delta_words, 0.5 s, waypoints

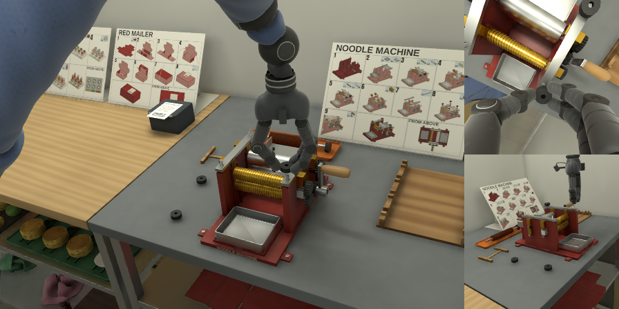R 56 553 847, 0 100 1, 100 0 -6, 17, tips 0 -20 176, 15 18 177, -15 20 177. Base. Camera 760, -6 52 85, 99 11 0

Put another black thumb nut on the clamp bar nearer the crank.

R down 16 away 7 ccw 5 close 15t500508497i500495498m500492497 B500500500
